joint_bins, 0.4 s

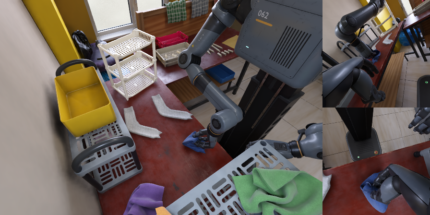R joints 29 21 -83 103 24 -94 -36, 336 -20 51, 43 -61 -66, -39 54 -75, 7, tips 16 33 124, 24 56 124, 6 56 124, -13 50 121. L joints -60 53 -32 125 -7 5 6, 158 178 57, 18 -17 -97, -69 68 -25, 52, tips 17 -12 124, 27 -81 124, 6 -81 124, -16 -82 121. Torso joints 756. Base. Camera 669 255 743, -30 -59 -75, -87 49 -3

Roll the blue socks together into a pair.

129 125 125 125 125 126 129 12 128 128 128 128 128 128 128 128 128 128 128 128 128 128 128 128 128 128 128 139 128 128 128 128 128 128 128 128 128 128 128 128 128 128 128 128
